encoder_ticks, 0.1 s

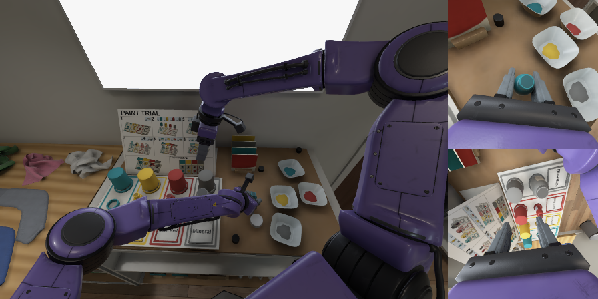R joints 151 32 31 105 -19 -64 -9, 511 -166 283, 13 22 -97, -87 50 0, 52. L joints 86 -18 63 76 -115 -28 -127, 382 -313 53, 18 -69 -70, -97 -26 0, 35. Torso joints 764. Base. Camera 122 -39 683, 63 -33 -70, -47 -88 0
3763,2410,2398,3243,1826,1319,1943,52,3024,1843,2763,2910,742,1728,601,35,764,0,0,2048

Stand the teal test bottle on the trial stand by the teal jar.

3769,2426,2388,3245,1823,1312,1934,52,3047,1849,2772,2926,765,1721,599,25,764,0,0,2048
